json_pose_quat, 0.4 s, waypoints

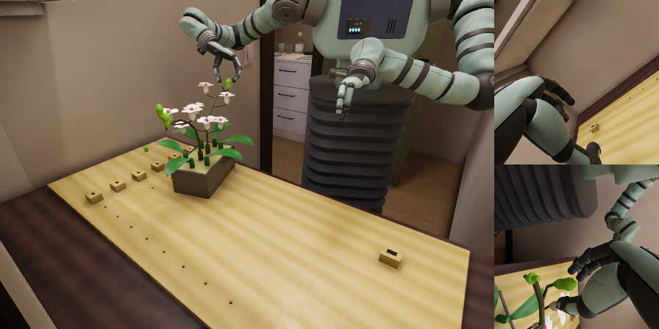R 165 -421 292, 50 10 -86, -10 99 6, 32, tips 11 18 104, 21 62 105, 4 64 105. L 383 -100 258, 44 -20 -88, -84 24 -48, 39, tips 13 -4 96, 13 -75 97, 5 -36 62. Base. Camera 1007 -193 474, -85 -17 -49, -19 98 -3
{"right": {"position": [0.165, -0.421, 0.292], "rotation": [0.262, -0.040, 0.963, 0.041], "gripper": 0.032, "thumb": [0.011, 0.018, 0.104], "index": [0.021, 0.062, 0.105], "middle": [0.004, 0.064, 0.105]}, "left": {"position": [0.383, -0.100, 0.258], "rotation": [0.122, -0.575, 0.780, -0.217], "gripper": 0.039, "thumb": [0.013, -0.004, 0.096], "index": [0.013, -0.075, 0.097], "middle": [0.005, -0.036, 0.062]}, "base": [0.000, 0.000, 0.000]}

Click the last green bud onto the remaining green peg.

{"right": {"position": [0.164, -0.421, 0.299], "gripper": 0.033, "thumb": [0.013, 0.017, 0.104], "index": [0.020, 0.062, 0.105], "middle": [0.005, 0.062, 0.105]}, "left": {"position": [0.382, -0.100, 0.258], "thumb": [0.013, -0.005, 0.096], "index": [0.013, -0.074, 0.097]}}
